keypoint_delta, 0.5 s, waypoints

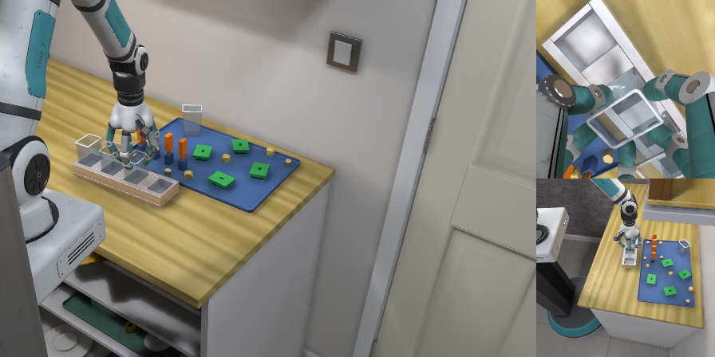R -264 799 1238, 1 100 -1, -90 1 44, 44, tips 0 -32 146, 37 -12 146, 17 24 146, -16 24 147, -34 -11 147. Base. Camera 894, 4 56 83, 100 -8 0

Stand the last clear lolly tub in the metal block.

R499475500521499490483501510t500490500i507498500m507508500r492509500l494498500 B501500500
